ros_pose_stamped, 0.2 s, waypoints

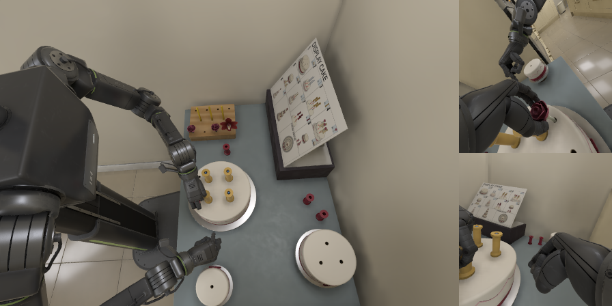R 359 -222 176, 31 52 -80, 95 -13 29, 0, tips 18 37 68, 15 41 105, 5 37 62, -8 34 56, -19 32 50. L 320 -83 169, -2 -3 -100, -9 100 -3, 33, tips 13 -16 104, 20 -61 105, 5 -61 105, -8 -35 49, -17 -33 45. Base. Camera 446 -340 953, 4 46 -89, 97 -23 -7
right_pose: {position: {x: 0.3586, y: -0.2215, z: 0.1761}, orientation: {x: -0.684, y: -0.655, z: -0.309, w: 0.085}}
right_gripper: {position: 0.0000}
right_thumb: {thumb_x: 0.0177, thumb_y: 0.0370, thumb_z: 0.0677}
right_index: {index_x: 0.0148, index_y: 0.0407, index_z: 0.1048}
right_middle: {middle_x: 0.0049, middle_y: 0.0368, middle_z: 0.0621}
right_ring: {ring_x: -0.0084, ring_y: 0.0340, ring_z: 0.0558}
right_little: {little_x: -0.0189, little_y: 0.0322, little_z: 0.0497}
left_pose: {position: {x: 0.3197, y: -0.0830, z: 0.1687}, orientation: {x: 0.046, y: -0.999, z: 0.014, w: 0.010}}
left_gripper: {position: 0.0325}
left_thumb: {thumb_x: 0.0131, thumb_y: -0.0159, thumb_z: 0.1043}
left_index: {index_x: 0.0197, index_y: -0.0613, index_z: 0.1051}
left_middle: {middle_x: 0.0050, middle_y: -0.0607, middle_z: 0.1050}
left_ring: {ring_x: -0.0078, ring_y: -0.0345, ring_z: 0.0494}
left_little: {little_x: -0.0166, little_y: -0.0328, little_z: 0.0453}
base: {forward: 0.0000, left: 0.0000, turn_left: 0.000}

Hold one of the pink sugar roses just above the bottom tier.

right_pose: {position: {x: 0.3585, y: -0.2213, z: 0.1761}, orientation: {x: -0.684, y: -0.656, z: -0.308, w: 0.084}}
right_thumb: {thumb_x: 0.0177, thumb_y: 0.0371, thumb_z: 0.0676}
right_index: {index_x: 0.0148, index_y: 0.0406, index_z: 0.1050}
right_middle: {middle_x: 0.0049, middle_y: 0.0368, middle_z: 0.0620}
right_ring: {ring_x: -0.0089, ring_y: 0.0340, ring_z: 0.0557}
right_little: {little_x: -0.0188, little_y: 0.0322, little_z: 0.0496}
left_pose: {position: {x: 0.3196, y: -0.0832, z: 0.1649}, orientation: {x: 0.046, y: -0.999, z: 0.014, w: 0.010}}
left_gripper: {position: 0.0175}
left_thumb: {thumb_x: 0.0137, thumb_y: -0.0232, thumb_z: 0.1032}
left_index: {index_x: 0.0191, index_y: -0.0571, index_z: 0.1044}
left_middle: {middle_x: 0.0050, middle_y: -0.0573, middle_z: 0.1041}
left_ring: {ring_x: -0.0079, ring_y: -0.0346, ring_z: 0.0491}
left_little: {little_x: -0.0161, little_y: -0.0327, little_z: 0.0457}
